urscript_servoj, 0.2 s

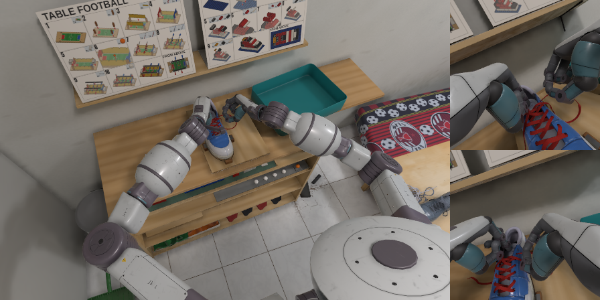R joints 88 34 -52 98 38 -52 85, 906 -15 890, 24 71 -67, 96 -27 6, 0, tips 24 49 134, 28 64 136, 9 56 78. L joints 109 39 -79 94 36 -40 59, 938 46 889, 36 -27 -89, -87 24 -43, 0, tips 30 -55 100, 26 -60 154, 8 -54 93. Torso joints 315. Base. Camera 176 271 1826, 51 -20 -84, -37 -93 0
servoj([1.5428, 0.5960, -0.9050, 1.7118, 0.6572, -0.9057, 1.4917]) # right
rq_move(255) # right
set_thumb([0.024, 0.049, 0.134]) # right
set_index([0.028, 0.064, 0.136]) # right
set_middle([0.009, 0.056, 0.078]) # right
servoj([1.9095, 0.6887, -1.3819, 1.6426, 0.6313, -0.7012, 1.0239]) # left
rq_move(255) # left
set_thumb([0.030, -0.055, 0.100]) # left
set_index([0.026, -0.060, 0.154]) # left
set_middle([0.008, -0.054, 0.093]) # left
set_torso([0.315])
set_base([0.000, 0.000, 0.0000])

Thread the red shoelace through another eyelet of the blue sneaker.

servoj([1.5036, 0.5849, -0.8790, 1.7011, 0.6491, -0.8428, 1.5180]) # right
set_thumb([0.025, 0.060, 0.128]) # right
set_index([0.030, 0.055, 0.130]) # right
set_middle([0.009, 0.055, 0.078]) # right
servoj([1.9058, 0.6880, -1.3812, 1.6414, 0.6248, -0.6981, 1.0267]) # left
set_base([0.000, 0.000, 0.0002])
